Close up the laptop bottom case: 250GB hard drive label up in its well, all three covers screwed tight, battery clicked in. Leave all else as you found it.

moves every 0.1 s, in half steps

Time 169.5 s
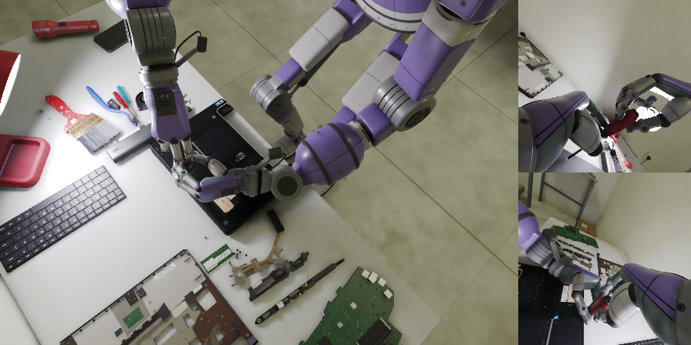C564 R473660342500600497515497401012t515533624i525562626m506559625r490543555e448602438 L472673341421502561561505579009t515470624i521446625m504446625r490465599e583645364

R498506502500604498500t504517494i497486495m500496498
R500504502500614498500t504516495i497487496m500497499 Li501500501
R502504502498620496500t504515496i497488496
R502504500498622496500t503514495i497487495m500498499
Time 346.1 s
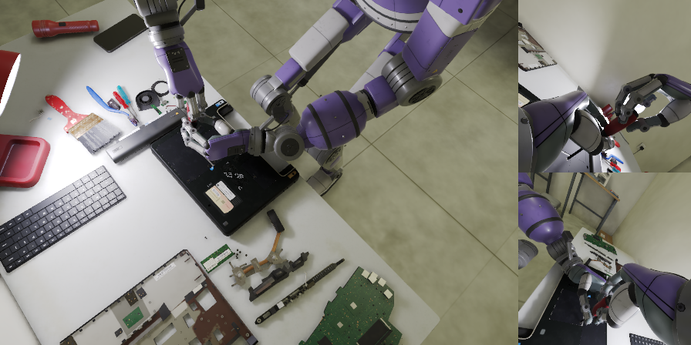C564 R477660367500600496536496407011t515535623i524559624m506563624r490543556e448594460 L474673366421502561561505579010t516470625i521446626m504445625r490466600e589644379

R502508500500592496500t502525489i497489496
R500506498498602498500
R500506496498610498500
R498506496498616496500
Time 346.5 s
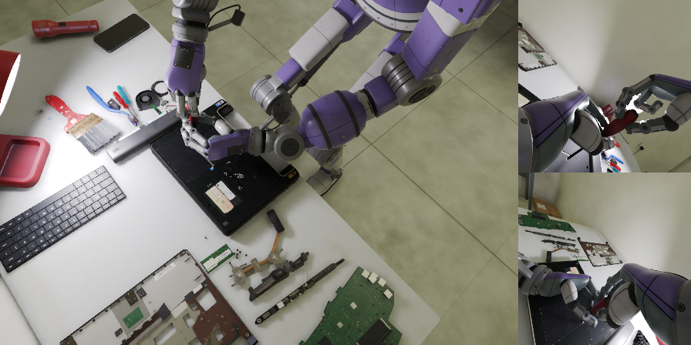C564 R477660367500600496467496406011t515535623i524559624m507563624r490543556e458611463 L474673366421502561561505579010t516470625i521446626m504445625r490466600e589644379

R498506496500624496500e570604427
R498506498500624496500 Lr501499500
R500506500500590498500
R502506502502540500500
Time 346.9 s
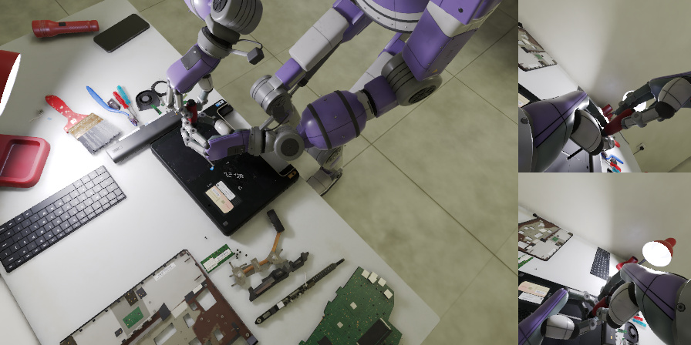C564 R477660366500600495411498454011t515534623i524559624m507563624r490543556e472629448 L474673366421502561561505579010t516470625i521446626m504445625r490465599e589644379

hold
R500506500
R500500500500500500500
hold
